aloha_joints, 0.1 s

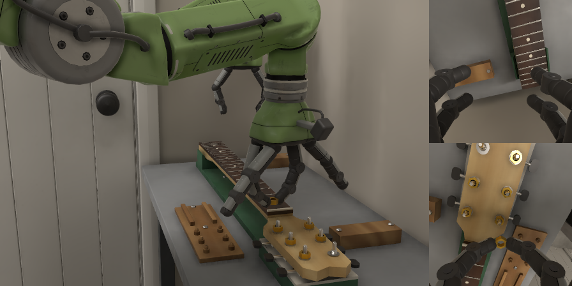R joints -24 -34 81 51 139 121 -36, 409 -50 960, -1 0 -100, -95 -32 0, 126, tips 18 -104 128, 18 103 128, -18 13 145, -18 -13 144. L joints 28 3 45 65 119 149 76, 482 412 1014, 0 0 -100, -97 26 0, 66, tips 19 41 146, 18 -41 146, -18 -41 146, -18 41 146. Torso joints 848. Base. Camera 159 -706 1222, 22 94 -24, 97 -23 0
[0.491, 0.057, 0.779, 1.139, 2.081, 2.596, 1.329, 0.52, 0.019, 0.041, 0.146, 0.018, -0.041, 0.146, -0.018, -0.041, 0.146, -0.018, 0.041, 0.146, -0.417, -0.600, 1.418, 0.890, 2.422, 2.115, -0.633, 1.00, 0.018, -0.104, 0.128, 0.018, 0.103, 0.128, -0.018, 0.013, 0.145, -0.018, -0.013, 0.144, 0.848, 0.000, 0.000, 0.000]

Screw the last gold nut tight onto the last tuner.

[0.491, 0.056, 0.786, 1.136, 2.076, 2.601, 1.324, 0.53, 0.019, 0.041, 0.146, 0.018, -0.042, 0.146, -0.018, -0.042, 0.146, -0.018, 0.042, 0.146, -0.328, -0.562, 1.452, 0.798, 2.437, 2.080, -1.177, 1.00, 0.018, -0.103, 0.128, 0.018, 0.104, 0.129, -0.018, 0.005, 0.142, -0.018, -0.006, 0.142, 0.846, 0.000, 0.000, 0.000]
